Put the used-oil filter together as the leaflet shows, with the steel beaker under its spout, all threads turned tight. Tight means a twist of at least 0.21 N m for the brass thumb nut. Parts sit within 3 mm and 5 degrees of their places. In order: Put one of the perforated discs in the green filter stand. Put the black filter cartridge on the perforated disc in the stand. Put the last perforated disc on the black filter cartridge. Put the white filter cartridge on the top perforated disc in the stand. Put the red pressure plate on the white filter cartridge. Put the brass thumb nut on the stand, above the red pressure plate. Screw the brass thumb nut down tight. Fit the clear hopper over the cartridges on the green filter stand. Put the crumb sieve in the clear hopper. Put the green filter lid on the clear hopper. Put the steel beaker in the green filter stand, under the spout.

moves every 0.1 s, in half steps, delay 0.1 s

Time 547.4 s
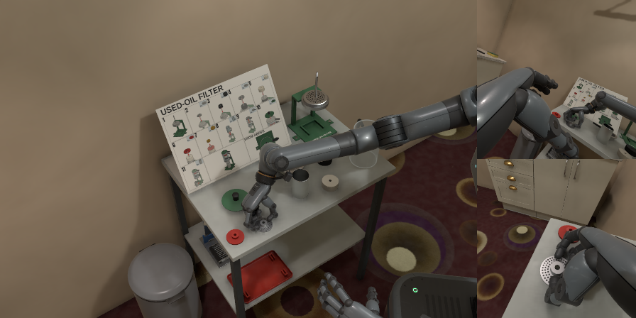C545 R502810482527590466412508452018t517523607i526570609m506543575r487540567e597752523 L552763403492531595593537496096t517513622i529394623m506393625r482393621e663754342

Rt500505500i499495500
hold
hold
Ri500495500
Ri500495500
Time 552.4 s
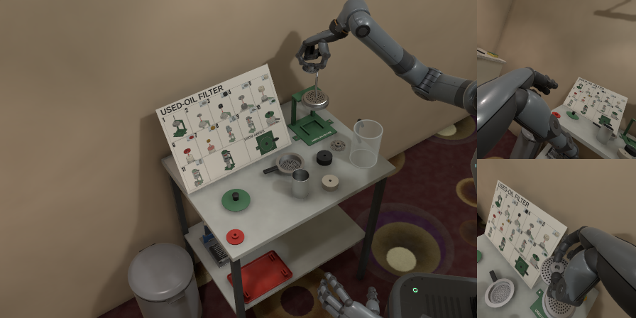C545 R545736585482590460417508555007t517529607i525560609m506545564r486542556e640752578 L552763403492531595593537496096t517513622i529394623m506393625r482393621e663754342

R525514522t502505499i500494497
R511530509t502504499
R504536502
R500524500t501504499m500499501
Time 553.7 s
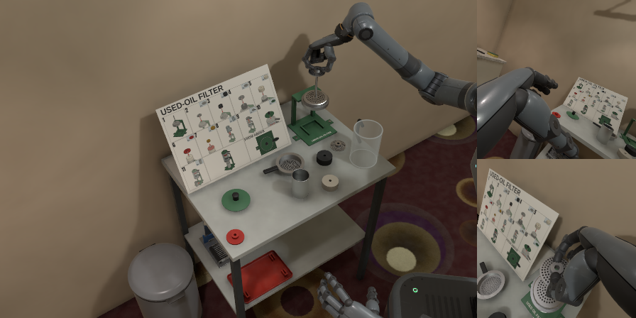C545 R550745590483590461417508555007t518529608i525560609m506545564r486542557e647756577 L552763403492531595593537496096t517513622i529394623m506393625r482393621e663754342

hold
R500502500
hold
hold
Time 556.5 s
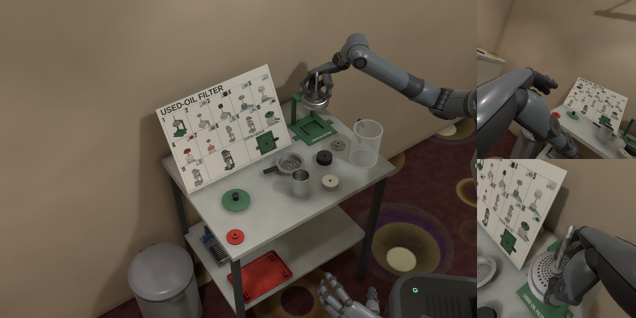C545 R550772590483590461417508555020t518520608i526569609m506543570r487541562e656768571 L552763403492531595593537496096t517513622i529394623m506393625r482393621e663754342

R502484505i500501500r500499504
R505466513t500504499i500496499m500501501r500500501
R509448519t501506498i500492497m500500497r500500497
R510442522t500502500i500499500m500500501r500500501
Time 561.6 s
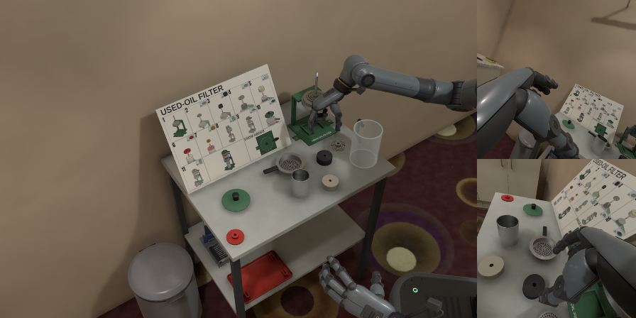C545 R556780557503595469400502495046t517504624i527589625m506544575r487540567e664756566 L552745403492531595593537496096t517513622i529394623m506393625r482393621e663736342

hold
R500502500
hold
hold
R502516501
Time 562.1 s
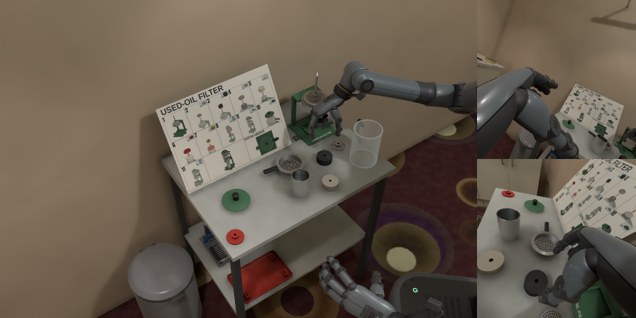C545 R556784557503595469400502495046t517504624i527589625m506544575r487540567e665757565 L552745403492531595593537496096t517513622i529394623m506393625r482393621e663736342

R500538500
R501556494
R503564488
R502562486502500501500
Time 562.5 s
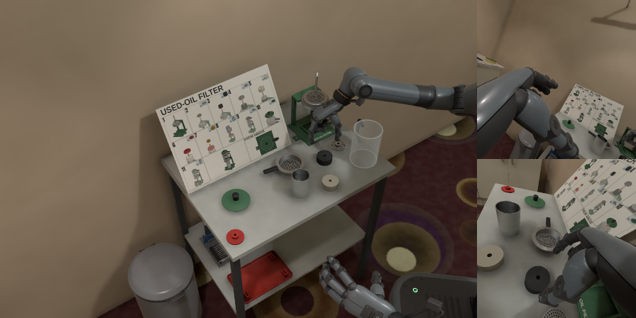C545 R556792556504595469400502495046t517504624i527589625m506544575r487540567e666759563 L552745403492531595593537496096t517513622i529394623m506393625r482393621e663736342

R502556486
R502544490
R501532492
R500518496
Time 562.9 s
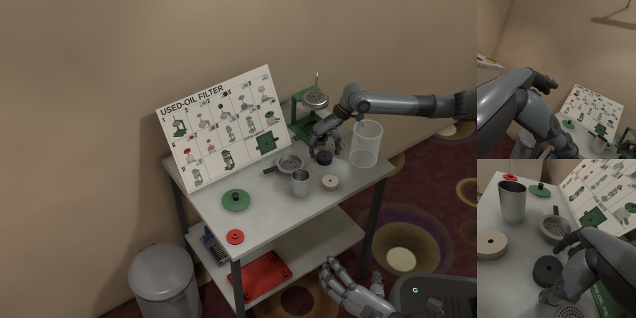C545 R556804553503595469400502495046t517504624i527589625m506544575r487540567e668762560 L552745403492531595593537496096t517513622i529394623m506393625r482393621e663736342

R501506498
hold
hold
Ri500497501
Rt500506500i499491500
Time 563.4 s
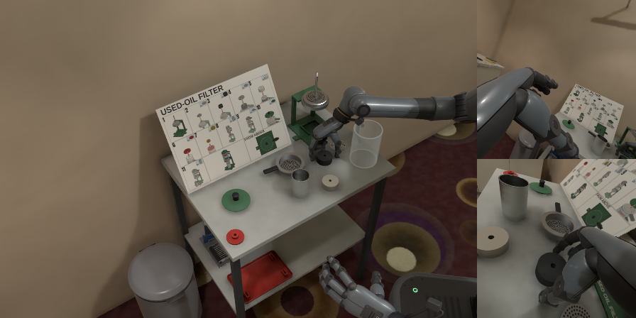C545 R557806553503595469400502495046t517504624i527589625m506544575r487540567e668762559 L552745403492531595593537496096t517513622i529394623m506393625r482393621e663736342

Rt500511500i499487500
Ri499489500
Rt500509500i500495500
Rt500503500
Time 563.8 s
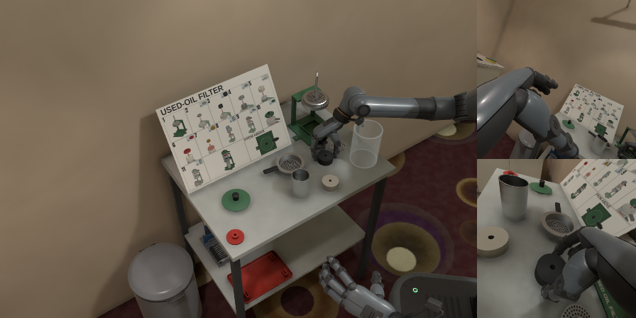C545 R557806553503595469400502495031t517513624i526577625m506544575r487540567e668762559 L552745403492531595593537496096t517513622i529394623m506393625r482393621e663736342

Rt500508499i499488498m500500499r500500499
Rt502522496i498473493m500500497r500500497
Rt503536490i497462485
R500498500t504537490m500500497r500500497
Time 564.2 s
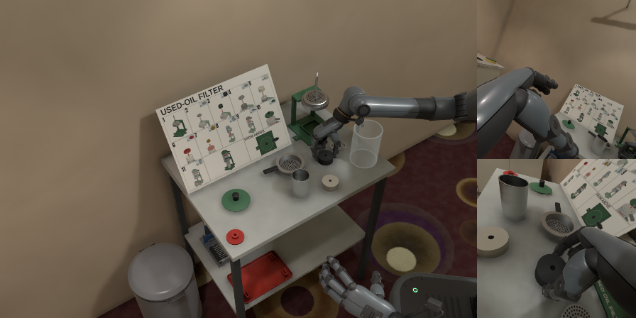C545 R556806553503595469400502495028t516514624i526574625m506544573r487540565e668762559 L552745403492531595593537496096t517513622i529394623m506393625r482393621e663736342

R500496500t506539488i497463485m500500497r500500497
R500490500t507536490i497466487m500500497
R500482500t508531492i497469489m500500497r500500497
R500474500t508525495i498474493m500500497r500500497
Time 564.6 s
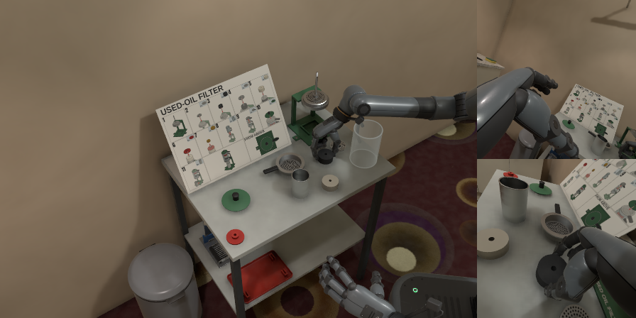C545 R556805553503595469400502495027t513515623i526573625m506544569r487540561e668762559 L552745403492531595593537496096t517513622i529394623m506393625r482393621e663736342

R500470500t508519497i498480495m500500497
R500474500t507514498i499485497m500500497r500501497
R500482500t505511499i499488498m500500497
R500490500t503510499i499489498
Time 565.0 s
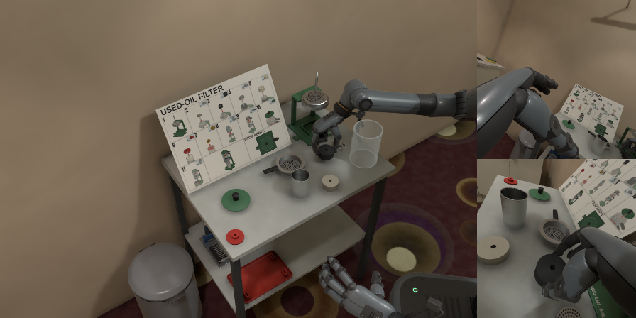C545 R556799553503595469400502495028t518514623i526574625m506544566r487541558e668761560 L552745403492531595593537496096t517513622i529394623m506393625r482393621e663736342

R500496500t501514498i499486497m500501498r500501499
Rt501522497i498479495m500501499
Rt502528495i498474492r500501500
R500498500i498473492
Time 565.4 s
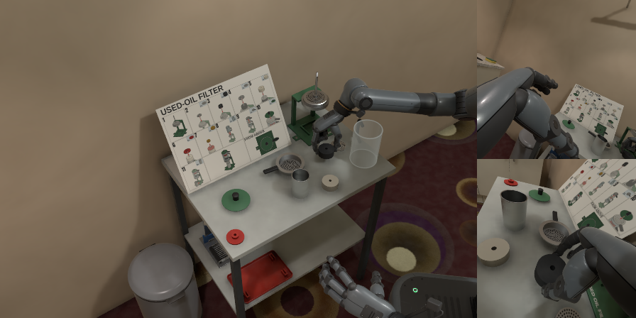C545 R556798553503595469400502495029t517514623i526573625m506545564r487542557e668761561 L552745403492531595593537496096t517513622i529394623m506393625r482393621e663736342

R500482500500502500500t504526495i498475492
R500462500500506500500t505523496i498477493
R495436502500512500500t505522496i498478494
R491412505500518500500t504521497i498479495
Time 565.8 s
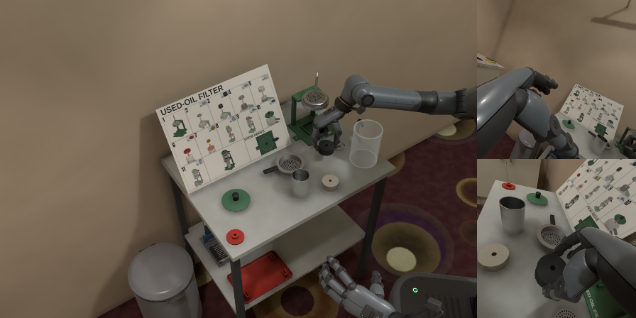C545 R556793553502595469400502499028t516514624i526573625m506545564r486543557e668760561 L552745403492531595593537496096t517513622i529394623m506393625r482393621e663736342

R488402508500522500500i498480495
R484402513500524500500t503520497
R480404520500524500500i498480495
R479404528500524500500t504519497i499481495
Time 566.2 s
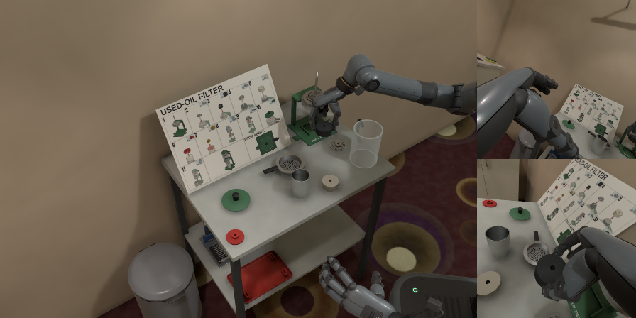C545 R553771555497595470401502516029t516514624i526574625m506545564r486543557e664758564 L552745403492531595593537496096t517513622i529394623m506393625r482393621e663736342

R480406535500526500500t504518497
R483410545500526500500
R488416554500526500500
R493422562502524501500t503522496i498479494
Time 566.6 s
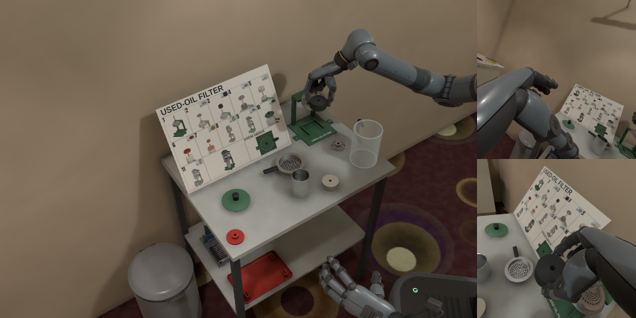C545 R549751564491595471406502535029t517513623i526573625m506545564r486543557e654753569 L552745403492531595593537496096t517513622i529394623m506393625r482393621e663736342

R499430572502522501500t503524496i498478494
R506436577500522500500t503525496i498477494
R510448576500518500500
R513462575502514501500t504523497i498478494
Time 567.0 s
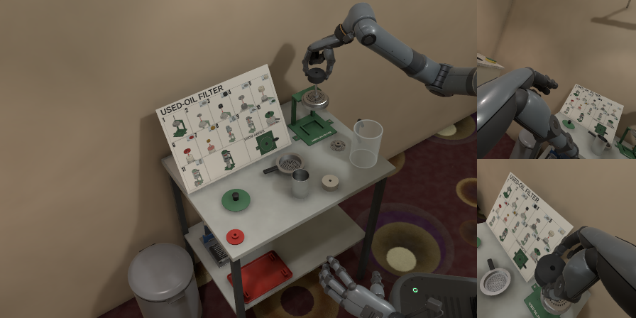C545 R548736580486595473414502551028t516514623i526573625m506545564r486543557e649745573 L552745403492531595593537496096t517513622i529394623m506393625r482393621e663736342

R513486560502508501500t504521497i498479494
R511506540t504519497i498480495
R505522518t504518497i498481495
R502532505i498482495
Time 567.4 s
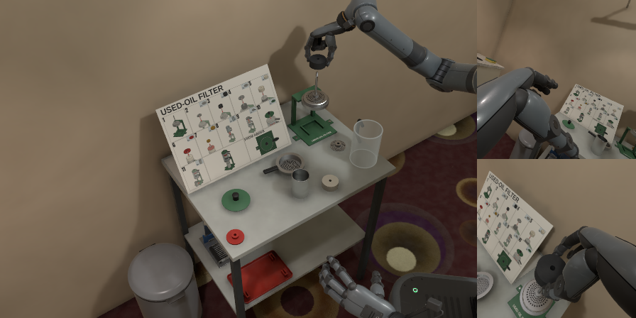C545 R551734592485595474416501555029t517514624i526573625m506545564r486543557e649742576 L552745403492531595593537496096t517513622i529394623m506393625r482393621e663736342

R500526500
Rt503521497i498480495
Rt503524496i498478494
Rt503525495i498477493
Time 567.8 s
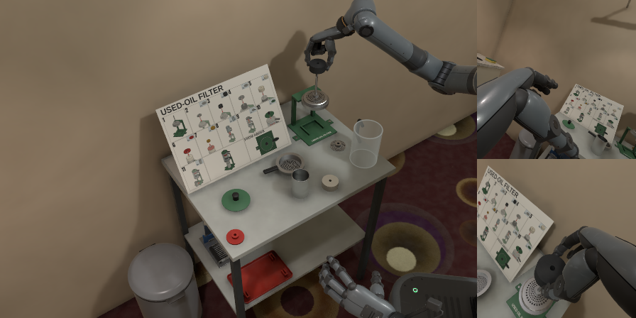C545 R551739592485595474416501555029t517513624i526573625m506545564r486543557e651744575 L552745403492531595593537496096t517513622i529394623m506393625r482393621e663736342

Rt503525496
R500506500t504523496i498478494
R500512500
R500514500
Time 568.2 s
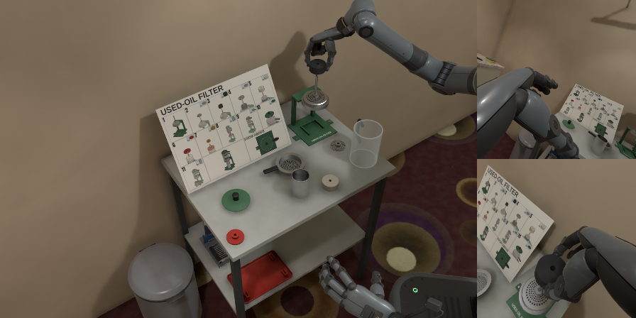C545 R551740592485595474416501555029t516514624i526573625m506545564r486543557e651744575 L552745403492531595593537496096t517513622i529394623m506393625r482393621e663736342

R500512500t504521497i498480495
R500512500
R500512500
Rt503520497i498480495
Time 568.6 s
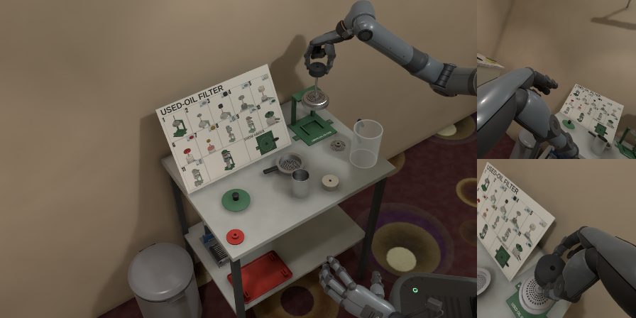C545 R551742592485595474416501555029t517513624i526573625m506545564r486543557e652746574 L552745403492531595593537496096t517513622i529394623m506393625r482393621e663736342

hold
hold
R501516498
R500534500
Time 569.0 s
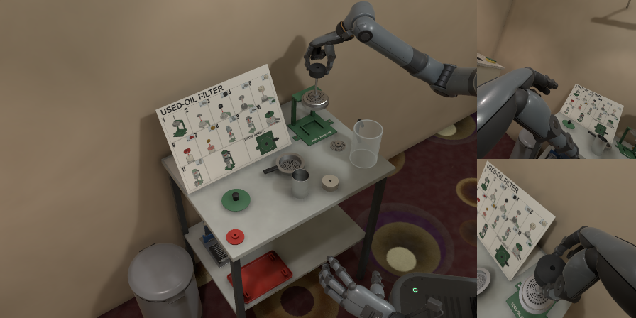C545 R551743592485595474416501555029t517513624i526573625m506545564r486543557e653746574 L552745403492531595593537496096t517513622i529394623m506393625r482393621e663736342

R502546501
R502548501t504519497i498481495
R500548500
R500546500
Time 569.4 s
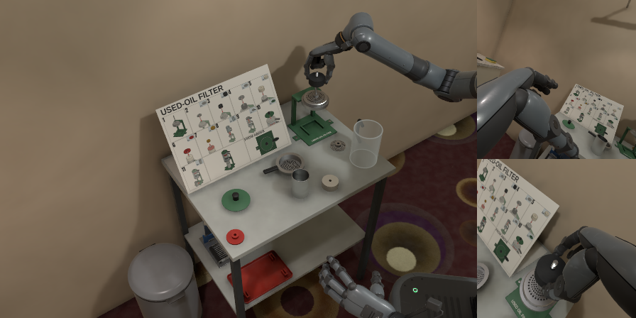C545 R551753592485595474416501555029t517513624i526573625m506545564r486543557e656749572 L552745403492531595593537496096t517513622i529394623m506393625r482393621e663736342

R500544500t503521497i498480495
R500540500
R500532500t503522496i498479494
R500522500t503521497
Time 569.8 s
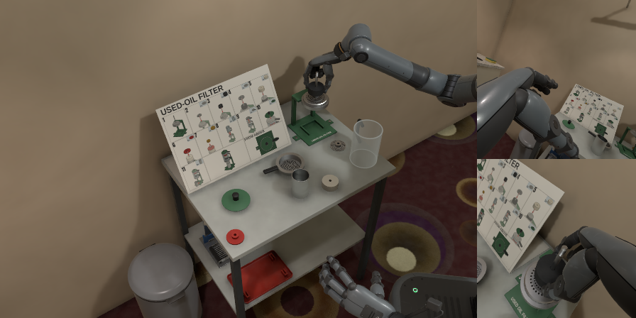C545 R551763592485595474416501555029t517514624i526573625m506545564r486543557e658753569 L552745403492531595593537496096t517513622i529394623m506393625r482393621e663736342

hold
Rt503516498i499485496
Rt501505499i500495499
Rt500499500i500501500
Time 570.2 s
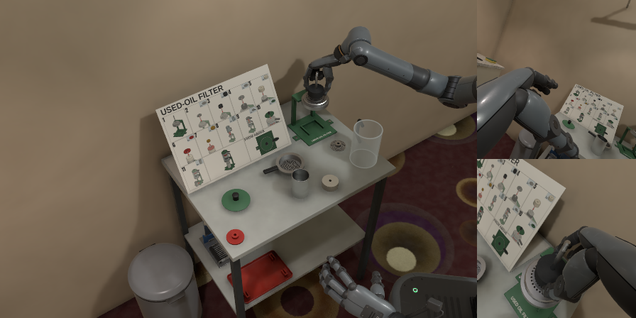C545 R551764592484595474416501555029t517513624i526573625m506545564r486543557e659753568 L552745403492531595593537496096t517513622i529394623m506393625r482393621e663736342

Rt500499500i500501500
Rt500498500i500502500
Rt500498500i500502500
Rt500495500i501507500m500500502r500499501
Rt500493500i501510500m500499506r500499505
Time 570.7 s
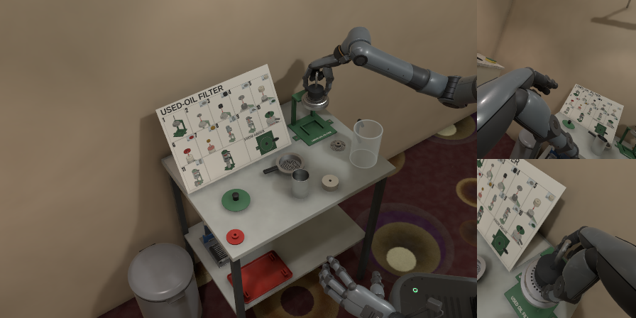C545 R551765592485595474416501555034t517510623i526577625m506545564r486543557e659754568 L552745403492531595593537496096t517513622i529394623m506393625r482393621e663736342

Rt500496500m500500506r500498506
Rt500499500m500500506r500498506
R502496501m500500506r500499505
R503480503
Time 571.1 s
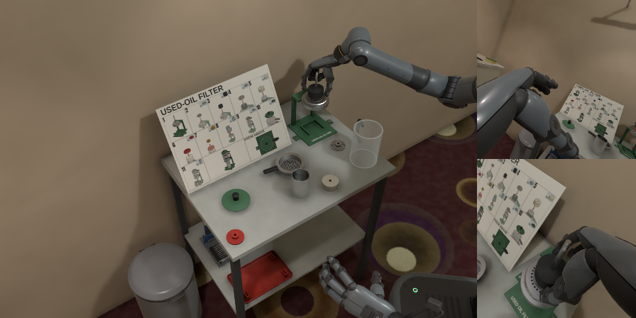C545 R551765592485595474416501555043t517506623i527586625m506544571r487540563e659754568 L552745403492531595593537496096t517513622i529394623m506393625r482393621e663736342

R505464509r500500502
R508446512r500500501
R509438515m500500501
R508446512
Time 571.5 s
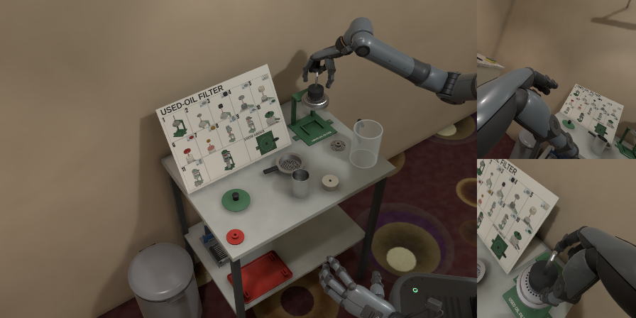C545 R552755594485595474416501555042t517506623i527586625m506544574r487540566e658751570 L552745403492531595593537496096t517513622i529394623m506393625r482393621e663736342

R505460509
R504478506
R501492503
hold
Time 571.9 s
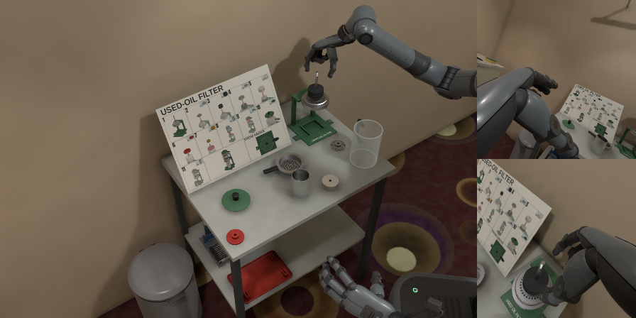C545 R553748596485595474416501555042t517506623i527586625m506544575r487540566e656748573 L552745403492531595593537496096t517513622i529394623m506393625r482393621e663736342

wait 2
Rt500498500i500503500
Rt500492501i501509501
Rt500486500i501515500
Rt500484498i501514499
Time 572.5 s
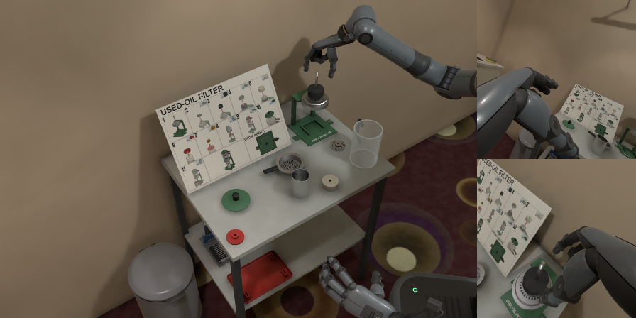C545 R553748596485595474416501555050t517501624i528592626m506544575r487540566e656748573 L552745403492531595593537496096t517513622i529394623m506393625r482393621e663736342

Ri501510498
hold
hold
hold
hold
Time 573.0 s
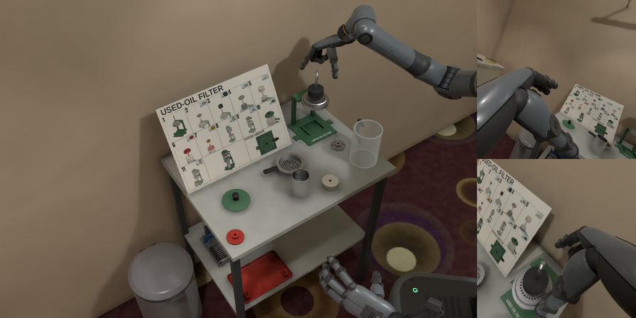C545 R553748596485595474416501555070t516488622i529605624m506544575r487540566e656748573 L552745403492531595593537496096t517513622i529394623m506393625r482393621e663736342

R502480496501494498500t500511502i499495501
R502458490503486499500t500516500i499490501
R506440476505476498500t500517496i499489501
R512434462505470498500t501513491i499488497
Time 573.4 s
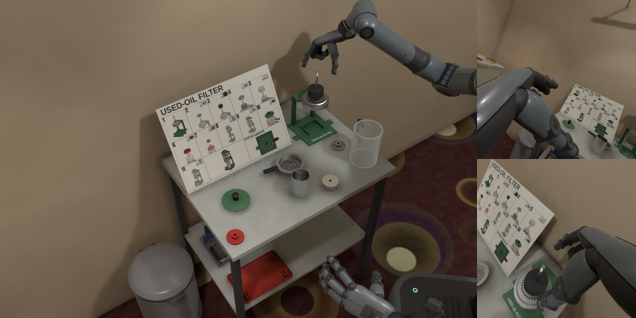C545 R553742594487596475412501548054t517500623i528597625m506544575r487540566e655746574 L552745403492531595593537496096t517513622i529394623m506393625r482393621e663736342

R519442447505468498500t501513486i499488492
R523462438503466497500t500511489i499488487
R523490436505466498500t500511493i499489487
R524514439505466498500t500508497i499490491
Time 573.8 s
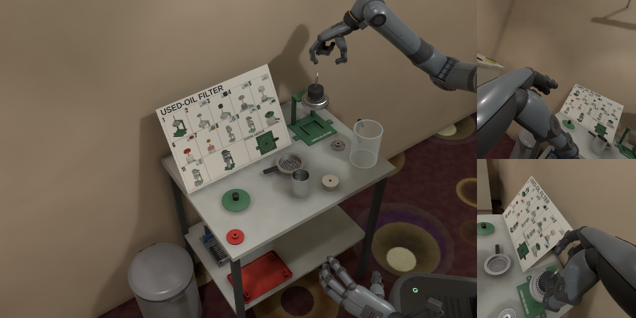C545 R558732582495597477403501525030t517516609i527581615m506544575r487540566e653741577 L552745403492531595593537496096t517513622i529394623m506393625r482393621e663736342

R522536449505466498500t500504499i499491496
R519552460505466498500t500503499i500497499
R517562470505466498500t500499500
R515564476504466500500t500504499i499496499m500500498r500500499
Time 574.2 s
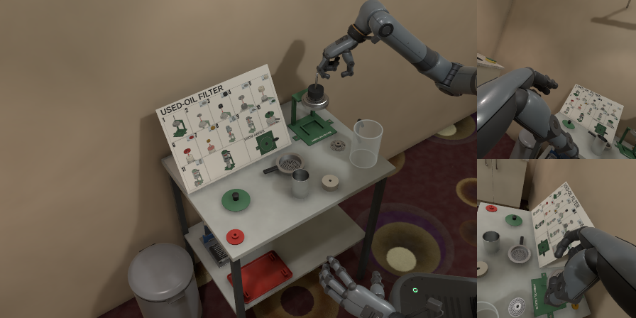C545 R563740572501598481400501499020t517522607i526572609m506544575r487540566e657746575 L552745403492531595593537496096t517513622i529394623m506393625r482393621e663736342

R512566483504466500500t500499500i500498500m500500499r500500501
R510566487506468501500t500503499i500496499r500501500
R508570491506468501500t501510497i499490496m500500498r500501498
R509570493506466502500t500500501i500500501m500500501r500500501
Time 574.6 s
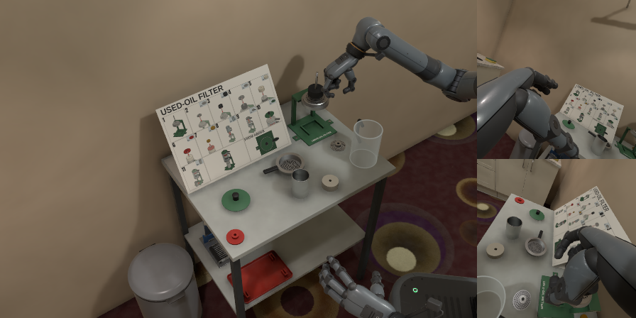C545 R566755568505599486404501474016t517523607i526569608m506544574r487540566e663750572 L552745403492531595593537496096t517513622i529394623m506393625r482393621e663736342

R509570495506466502500r500499501
R507572499506466502500t499494502
R506576501506466502500
R506578502506468502500i500501500
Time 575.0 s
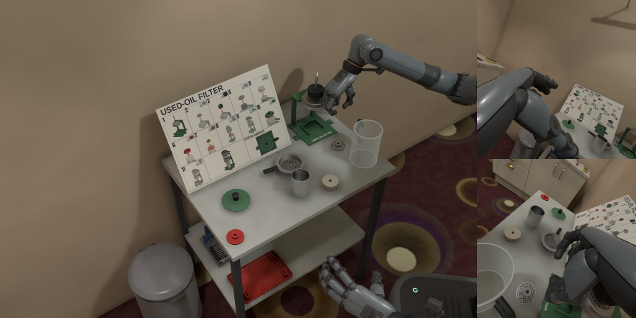C545 R568771568506599492414501449017t517523608i526569609m506544575r487540567e666752570 L552745403492531595593537496096t517513622i529394623m506393625r482393621e663736342

R507580505506468502500
R507580505505470504500
R505564504503476503500
R503546503502482501500
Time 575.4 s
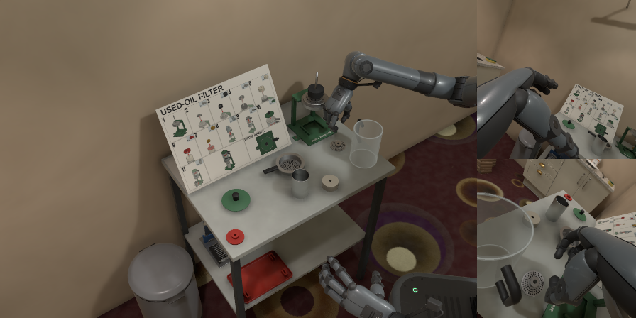C545 R569789569505600496428501430018t517523608i526570609m506544575r487540567e666754568 L552745403492531595593537496096t517513622i529394623m506393625r482393621e663736342

R502522501502492501500
R500506500
hold
hold
R500516500
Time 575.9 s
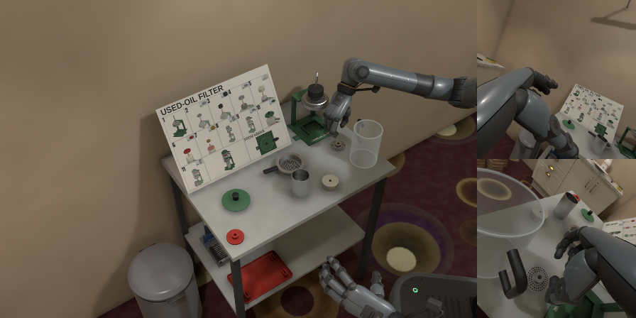C545 R569793569505600497432501427018t517523608i526570609m506544575r487540567e666754568 L552745403492531595593537496096t517513622i529394623m506393625r482393621e663736342

R502532501
R502546501e499514487
R502552501e498516484
R500548500
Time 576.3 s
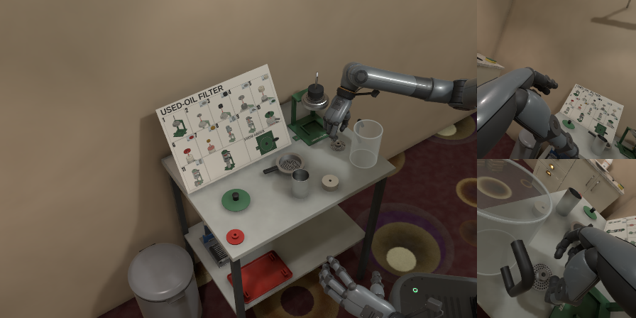C545 R569799569505600497432501427018t517523608i526570609m506544575r487540567e666756566 L552745403492531595593537496096t517513622i529394623m506393625r482393621e663736342

R502538501
R503528499
R503522499
hold
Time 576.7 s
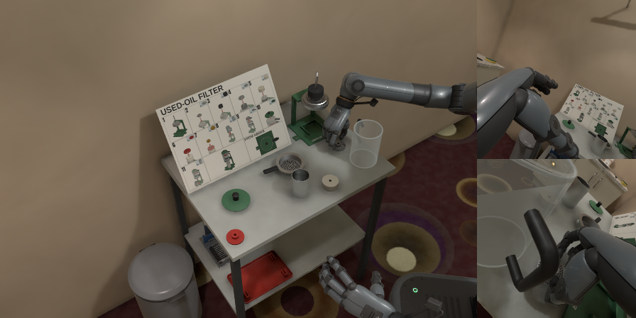C545 R570808569505600497432501427018t517523608i526570609m506544575r487540567e666758564 L552745403492531595593537496096t517513622i529394623m506393625r482393621e663736342

R500504500
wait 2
Rt500503500i500497500
Rt500505500i499495500
Ri499495500
